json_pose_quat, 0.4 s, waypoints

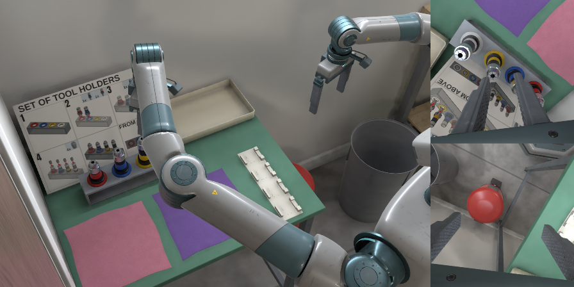R 525 -289 207, 0 1 -100, 0 100 1, 128. L 790 226 265, 10 7 -99, -51 86 1, 37. Base. Camera -46 778 1366, 45 -45 -77, -70 -72 1
{"right": {"position": [0.525, -0.289, 0.207], "rotation": [0.000, -0.001, -1.000, -0.004], "gripper": 0.128}, "left": {"position": [0.790, 0.226, 0.265], "rotation": [0.056, -0.264, 0.963, 0.019], "gripper": 0.037}, "base": [0.000, 0.000, 0.000]}

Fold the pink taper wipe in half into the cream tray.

{"right": {"position": [0.527, -0.280, 0.209], "rotation": [0.002, 0.000, -1.000, 0.001]}, "left": {"position": [0.792, 0.236, 0.262], "rotation": [0.053, -0.264, 0.963, 0.012]}, "base": [0.007, 0.046, 0.119]}
